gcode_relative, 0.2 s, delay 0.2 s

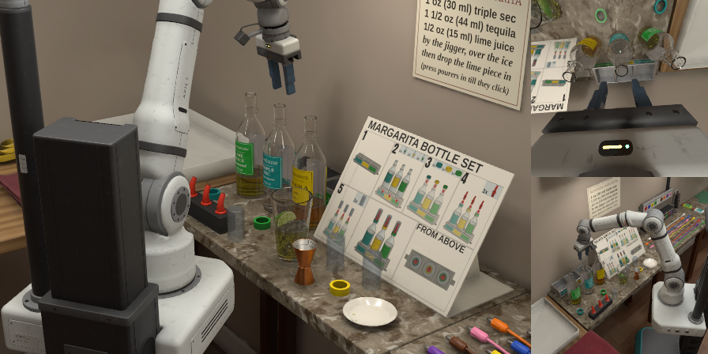R 608 -74 314, 14 -10 -98, 60 80 1, 44. Base. Camera -1194 -641 865, 88 30 -38, 32 -95 0

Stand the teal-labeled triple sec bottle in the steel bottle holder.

G91 G1 X-0.1 Y0.8 Z-0.4
M100 (base) 0.4 0.0 0.0
